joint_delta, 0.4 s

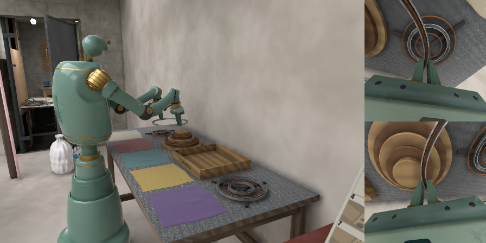R joints 52 2 -28 70 63 -126 66, 591 -123 140, 19 1 -98, -7 100 -1, 10. L joints 43 -14 -4 78 38 -135 62, 566 129 140, 19 2 -98, -8 100 1, 10. Torso joints 381. Base. Camera -231 -1641 540, 47 85 -22, 87 -49 -1

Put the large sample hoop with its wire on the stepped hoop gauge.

R500500499501502499495490 L500500501500499501503490 B500486500
